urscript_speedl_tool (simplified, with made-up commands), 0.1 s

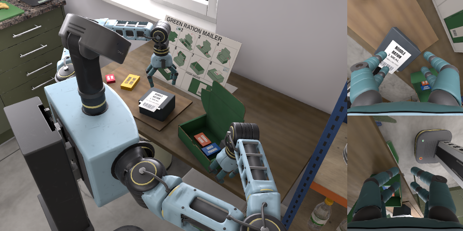R 169 828 634, -11 98 18, -85 0 -52, 23, tips 19 -20 131, 19 19 131, -19 19 131, -19 -20 131. L -38 794 1080, 1 100 0, 98 -1 19, 73, tips 19 44 130, 19 -45 131, -19 -44 131, -19 45 131. Base. Camera 1815, 1 68 74, 100 -1 0

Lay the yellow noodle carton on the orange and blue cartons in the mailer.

right: speedl(in_tool([0.000, 0.000, 0.000, 0.00, 0.00, 0.00]), a=5)
right: rq_move(202)
right: set_thumb([0.000, 0.000, 0.000])
right: set_index([0.000, 0.000, 0.000])
right: set_middle([0.000, 0.000, 0.000])
right: set_ring([0.000, 0.000, 0.000])
left: speedl(in_tool([0.167, -0.127, -0.066, 0.00, -0.02, 0.48]), a=5)
left: rq_move(88)
left: set_thumb([0.000, 0.000, 0.000])
left: set_index([0.000, 0.000, 0.000])
left: set_middle([0.000, 0.000, 0.000])
left: set_ring([0.000, 0.000, 0.000])
set_base([0.000, 0.000, 0.00])
